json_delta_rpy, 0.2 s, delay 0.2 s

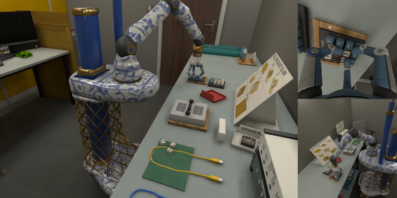R 387 401 29, 0 0 -100, -97 24 0, 24, tips 0 -20 132, 18 10 132, -18 9 132. Base. Camera 492 -889 521, -28 83 -48, 94 33 2

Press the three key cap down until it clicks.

{"arm": {"position": {"x": 0.2, "y": 0.2, "z": 1.3}, "grip": 0.08, "thumb": {"thumb_x": 0.0, "thumb_y": 2.3, "thumb_z": 0.1}, "index": {"index_x": -2.1, "index_y": -1.1, "index_z": 0.1}, "middle": {"middle_x": 3.1, "middle_y": -1.1, "middle_z": 0.2}}}
